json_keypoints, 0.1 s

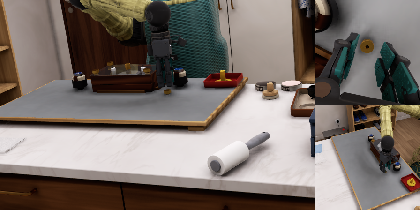R 817 134 81, 1 0 -100, 99 13 0, 39. Camera 2530 615 540, -91 -28 -29, -25 96 -13
{"arm": {"points": [816.9, 135.0, 201.4, 788.2, 130.5, 81.3, 846.7, 138.4, 81.6]}}

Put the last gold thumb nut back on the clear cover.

{"arm": {"points": [816.6, 135.2, 186.2, 787.8, 130.7, 66.1, 846.4, 138.5, 66.3]}}
